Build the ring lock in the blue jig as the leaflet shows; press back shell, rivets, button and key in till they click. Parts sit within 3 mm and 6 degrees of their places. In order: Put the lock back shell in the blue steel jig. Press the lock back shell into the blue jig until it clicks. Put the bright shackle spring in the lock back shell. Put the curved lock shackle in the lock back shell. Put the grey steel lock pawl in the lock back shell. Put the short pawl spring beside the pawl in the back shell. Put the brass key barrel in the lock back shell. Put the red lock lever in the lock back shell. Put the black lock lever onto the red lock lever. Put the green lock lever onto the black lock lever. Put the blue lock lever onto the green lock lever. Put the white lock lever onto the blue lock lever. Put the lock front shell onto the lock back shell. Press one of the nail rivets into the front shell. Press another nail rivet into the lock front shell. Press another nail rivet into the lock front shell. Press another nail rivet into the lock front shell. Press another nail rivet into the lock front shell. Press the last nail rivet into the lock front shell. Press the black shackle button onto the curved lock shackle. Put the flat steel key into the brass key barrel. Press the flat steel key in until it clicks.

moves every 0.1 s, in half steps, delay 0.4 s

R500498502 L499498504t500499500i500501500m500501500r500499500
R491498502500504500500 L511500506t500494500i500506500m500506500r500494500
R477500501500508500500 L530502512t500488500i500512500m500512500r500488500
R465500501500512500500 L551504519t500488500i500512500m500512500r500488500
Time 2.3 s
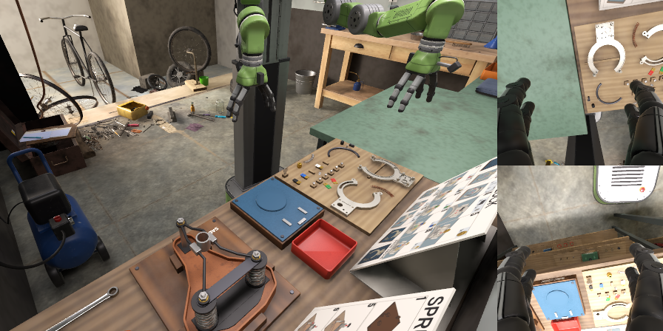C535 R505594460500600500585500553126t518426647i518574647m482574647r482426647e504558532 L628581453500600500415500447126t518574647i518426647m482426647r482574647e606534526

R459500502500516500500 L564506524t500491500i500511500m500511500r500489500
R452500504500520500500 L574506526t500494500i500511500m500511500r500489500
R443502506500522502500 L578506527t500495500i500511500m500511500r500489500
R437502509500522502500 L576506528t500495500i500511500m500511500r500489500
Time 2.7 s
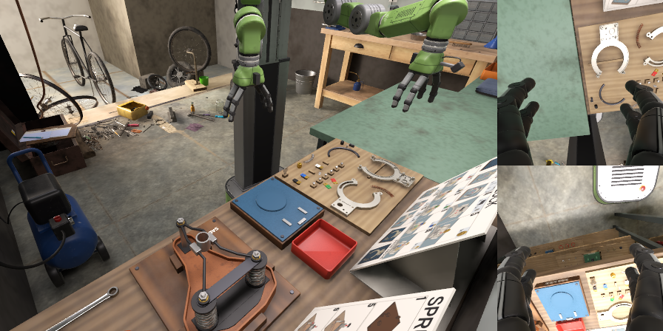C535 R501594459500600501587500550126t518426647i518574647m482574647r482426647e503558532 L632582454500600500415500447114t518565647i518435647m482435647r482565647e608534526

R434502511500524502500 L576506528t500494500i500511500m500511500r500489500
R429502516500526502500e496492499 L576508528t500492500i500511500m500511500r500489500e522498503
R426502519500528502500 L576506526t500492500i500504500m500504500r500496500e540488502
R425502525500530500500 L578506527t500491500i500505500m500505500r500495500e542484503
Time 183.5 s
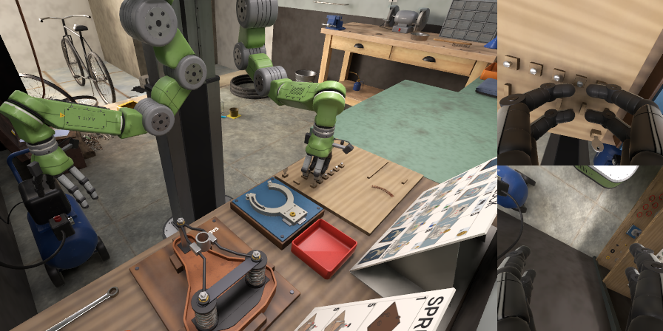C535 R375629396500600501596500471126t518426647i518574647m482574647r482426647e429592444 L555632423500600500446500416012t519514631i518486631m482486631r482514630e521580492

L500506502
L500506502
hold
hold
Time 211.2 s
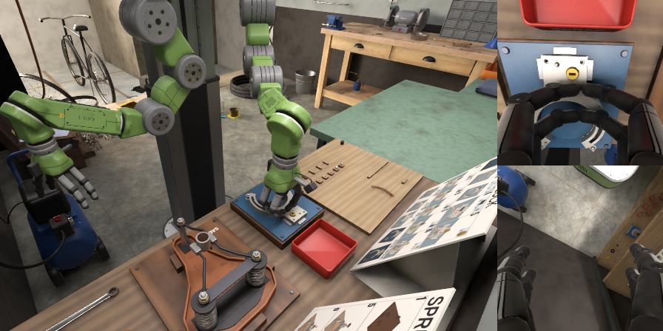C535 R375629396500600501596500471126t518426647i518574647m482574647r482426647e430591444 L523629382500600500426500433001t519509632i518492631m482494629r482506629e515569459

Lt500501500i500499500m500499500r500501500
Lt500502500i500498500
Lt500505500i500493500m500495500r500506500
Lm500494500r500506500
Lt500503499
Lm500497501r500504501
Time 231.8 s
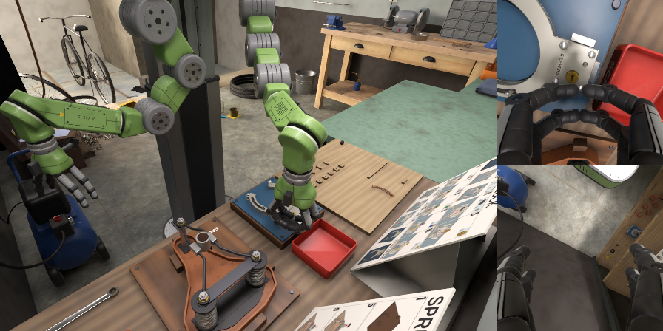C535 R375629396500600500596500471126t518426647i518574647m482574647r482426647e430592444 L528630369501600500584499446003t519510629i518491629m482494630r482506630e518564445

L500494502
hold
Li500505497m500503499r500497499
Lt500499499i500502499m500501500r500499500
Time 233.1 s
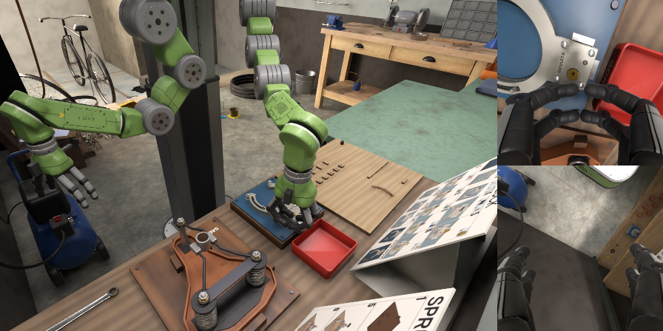C535 R375629396500600501596500471126t518426647i518574647m482574647r482426647e430591444 L528628369500600500584500446007t519513631i518490631m482491630r482509630e518565446

L504484511500498500500r500501500
L510474520500496500500
L525478544500492500500
L541488568500486500500
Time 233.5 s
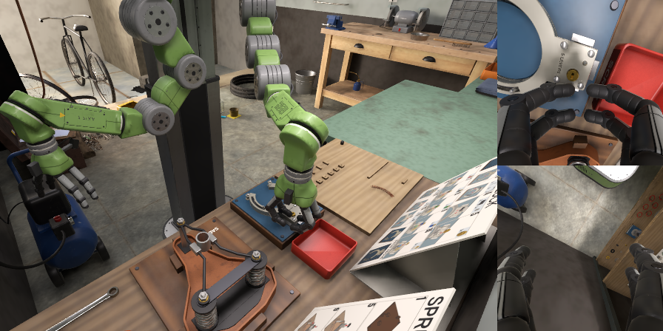C535 R375629396500600501596500471126t518426647i518574647m482574647r482426647e430591444 L528628369500600500584500446012t519514630i518486631m482487630r482513630e518565446

L552496584500482500500
L556500592502478500500
L556502594502476500500
L556502592502476500500
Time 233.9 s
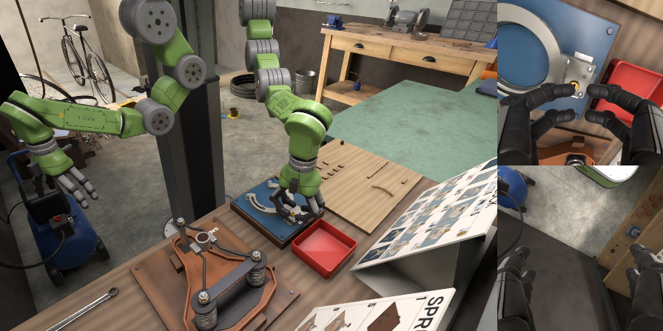C535 R375629396500600501596500471126t518426647i518574647m482574647r482426647e430591444 L532624375500600500587500450012t519514630i518486631m482487631r482514630e519569450

L556504592504474499500
L556504594504472499500
L558504594502470500500
L558504594502470500500
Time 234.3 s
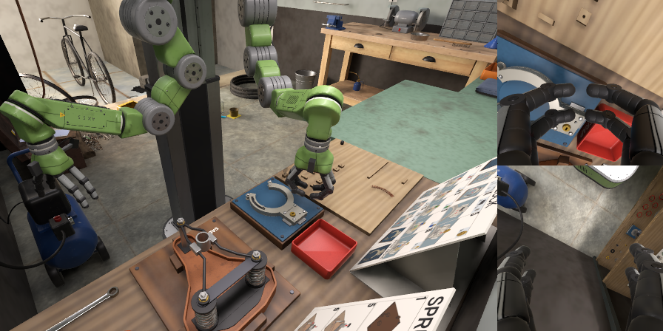C535 R375629396500600501596500471126t518426647i518574647m482574647r482426647e430591444 L544624395500600498594499465012t519514630i518486631m482487631r482514630e523579465

Re500502500 L558504594502470500500e506502557
L558502594502470500500
L558502592502470500500
L556504592502470500500
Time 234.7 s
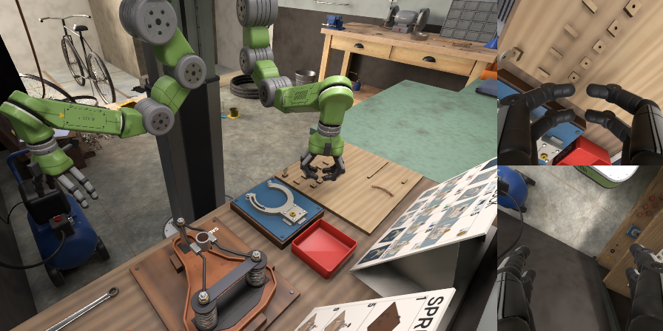C535 R375629396500600501596500471126t518426647i518574647m482574647r482426647e430591444 L556625414500600499599500486012t519514630i518486631m482487631r482514630e525585480

L558504594504470499500
L558504594504472499500
L558504592502474500500
L558504594502474500500
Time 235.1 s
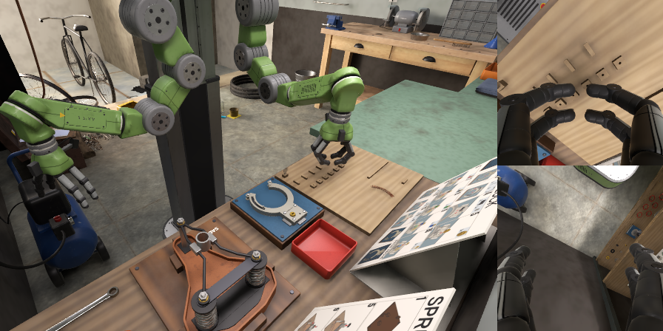C535 R375629396500600501596500471126t518426647i518574647m482574647r482426647e429592444 L569625434500600499600500508012t519514630i518486631m482487631r482514630e526586493

L556502592502476498500
L553504589500478498500
L549508580500482500500
L539512566502486500500
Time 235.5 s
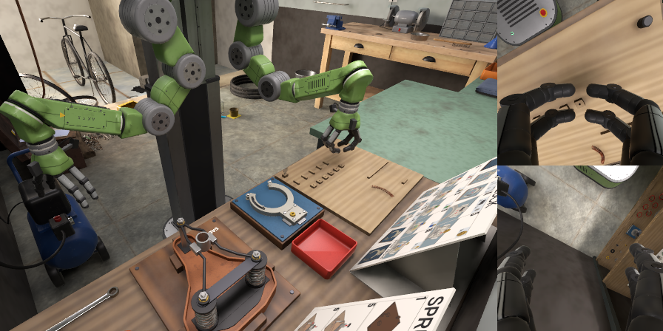C535 R375629396500600501596500471126t518426647i518574647m482574647r482426647e429592444 L582626454500600500596501529012t519514630i518486631m482487631r482514630e527587501

L527518545502492498500
L515524526502494498500
L506518511
hold
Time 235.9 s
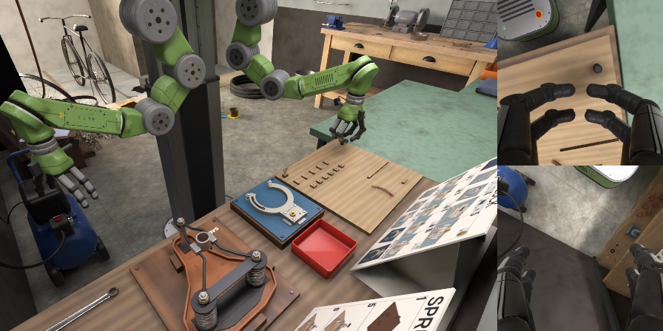C535 R375629396500600500596500471126t518426647i518574647m482574647r482426647e429592444 L593627472499600499590501543012t519514630i518486631m482487631r482514630e528588507

hold
hold
hold
hold
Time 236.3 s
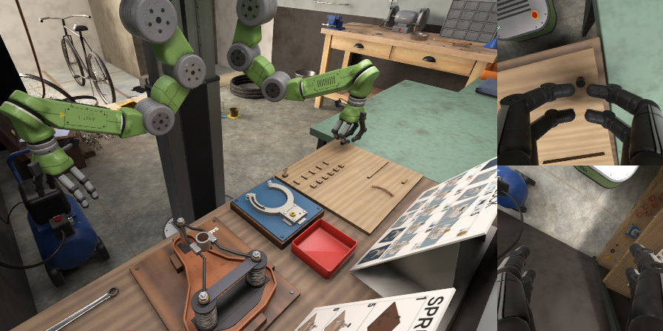C535 R375629396500600500596500471126t518426647i518574647m482574647r482426647e430592444 L596631476500600500589500546012t519514630i518486631m482487631r482514630e529590508

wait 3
L500504500t500502500i500497500m500497500r500502500
L500508500
L500510502498500500500
L500510502
L500510502
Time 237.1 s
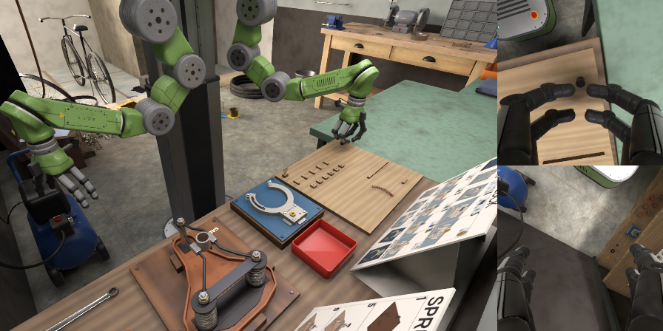C535 R375629396500600500596500471126t518426647i518574647m482574647r482426647e430592444 L596631476500600500589500546012t519514630i518486631m482486631r482514630e529590508

L500508502
L498508502
L498506502
Le498480502
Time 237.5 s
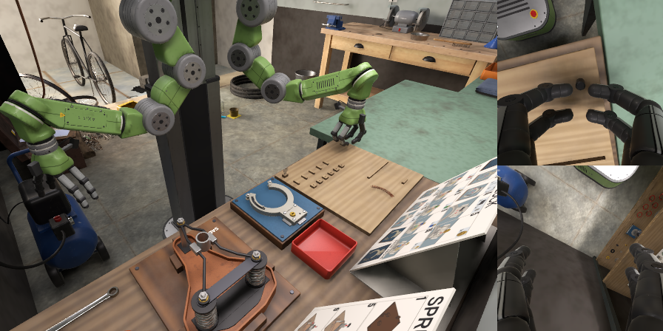C535 R375629396500600500596500471126t518426647i518574647m482574647r482426647e430592444 L596634476500600500589500546017t519516630i518483631m482484631r482516630e529591508

Le498478500
Le500486500
Le500488500
Le500488500
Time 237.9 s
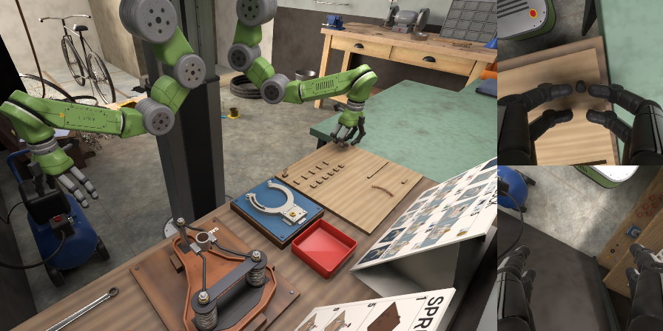C535 R375629396500600500596500471126t518426647i518574647m482574647r482426647e430592444 L596635476500600500589500546017t519516630i518483631m482484631r482516630e528592508

Le500488500
Lt500496500i500503500m500503500r500498500
Lt500494500i500505500m500505500r500495500
Li500505500
Lt500496500i500506500m500505500r500495500
Lt500497500i500506500m500505500r500495500
Lt500502500i500500499m500505500r500495500
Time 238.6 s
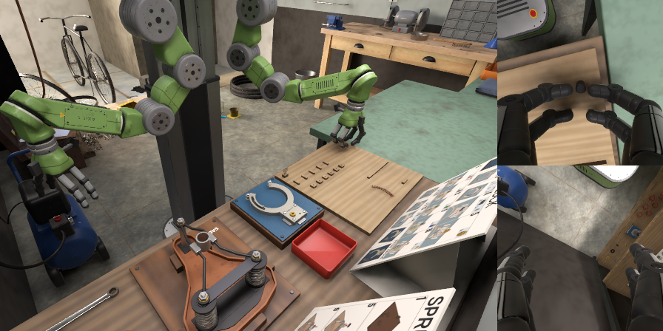C535 R375629396500600500596500471126t518426647i518574647m482574647r482426647e430592444 L596635476500600500589500546014t519515630i518484631m482485631r482515630e528591508

Li500500499m500505500r500495500
Lt500500499i500503498m500501500r500499500
Lt500496499i500506498m500503498r500498498
Lt500494497i500509496m500505496r500495496
